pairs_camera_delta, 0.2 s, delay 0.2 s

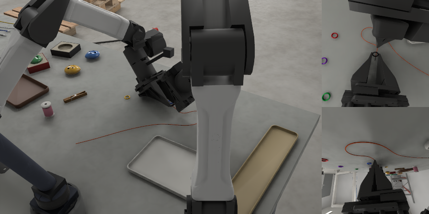R 51 6 893, -40 36 84, -68 50 -54, 0. L 27 -16 915, 49 87 1, -77 44 -47, 17. Camera 576, -5 -79 -61

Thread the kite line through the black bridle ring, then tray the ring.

R: position x=+0 y=+2 z=+1 rotation rx=-0.1 ry=+0.0 rz=+0.0 | L: position x=+0 y=+0 z=+1 rotation rx=+0.4 ry=-0.2 rz=+0.1 grip=-2
